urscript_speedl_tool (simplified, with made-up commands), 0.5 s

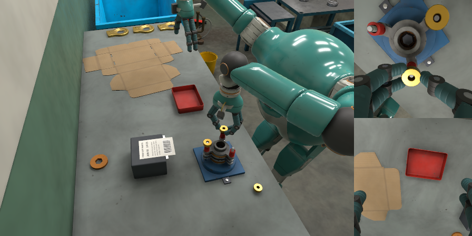R 21 444 888, 0 100 0, 39 0 -92, 126, tips 0 -75 146, 12 74 147, -12 74 147. L 143 592 561, 0 100 -1, -89 0 46, 16, tips 0 17 145, 12 -16 146, -12 -17 146. Base. Camera 715, -1 70 72, 100 1 0

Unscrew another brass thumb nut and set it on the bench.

right: speedl(in_tool([0.000, 0.000, 0.000, 0.00, 0.00, 0.00]), a=5)
right: rq_move(0)
right: set_thumb([0.000, 0.000, 0.000])
right: set_index([0.000, 0.000, 0.000])
right: set_middle([0.000, 0.000, 0.000])
left: speedl(in_tool([0.003, -0.003, 0.000, -0.01, 0.01, -2.24]), a=5)
left: rq_move(252)
left: set_thumb([0.000, 0.000, 0.000])
left: set_index([0.000, 0.000, 0.000])
left: set_middle([0.000, 0.000, 0.000])
set_base([0.000, 0.000, 0.000])
